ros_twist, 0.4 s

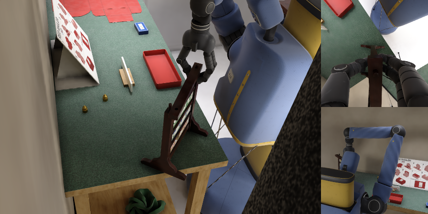R 426 175 274, -4 3 -100, -78 62 5, 18, tips 0 -21 176, 15 18 177, -15 21 178. Base. Camera 830 1099 1010, -22 -71 -67, -97 24 6

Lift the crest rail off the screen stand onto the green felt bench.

twist: {linear: {x: 0.001, y: 0.000, z: 0.007}, angular: {x: 0.00, y: 0.00, z: 0.00}}
gripper: {position: 0.000}
thumb: {thumb_x: 0.000, thumb_y: 0.010, thumb_z: -0.004}
index: {index_x: 0.000, index_y: -0.007, index_z: -0.001}
middle: {middle_x: 0.000, middle_y: -0.007, middle_z: -0.001}
cmd_vel: {linear: {x: 0.000, y: 0.000}, angular: {z: 0.000}}
